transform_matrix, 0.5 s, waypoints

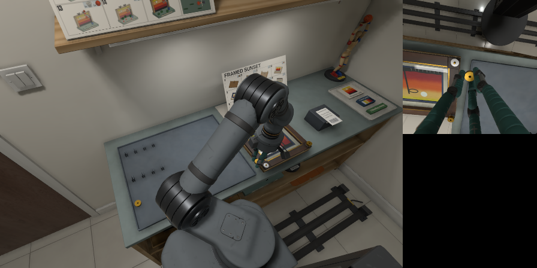R 309 -287 85, 0 0 -100, -78 63 0, 24. Base. Head -26 50. Camera 9 136 823, 58 -28 -77, -43 -90 0
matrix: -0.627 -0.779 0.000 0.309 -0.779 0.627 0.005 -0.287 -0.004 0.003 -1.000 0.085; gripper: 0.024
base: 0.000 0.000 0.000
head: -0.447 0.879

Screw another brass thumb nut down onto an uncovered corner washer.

matrix: -0.461 -0.888 0.000 0.304 -0.888 0.461 0.000 -0.327 0.000 0.000 -1.000 0.076; gripper: 0.015
head: -0.445 0.879
